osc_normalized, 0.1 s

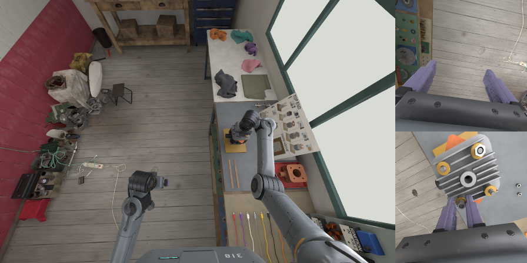R 534 -272 224, 0 0 -100, -23 -97 0, 22. L 250 200 289, 0 0 -100, 0 100 0, 94. Base. Head -2 66. Camera 219 -1 1008, 40 -1 -92, -3 -100 0

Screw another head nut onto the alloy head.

[-0.003, 0.002, 0.004, 0.000, 0.001, 0.019, 1.00, 0.000, 0.000, 0.000, 0.000, 0.000, 0.000, -1.00, 0.000, 0.000, 0.000, 0.000, 0.000]
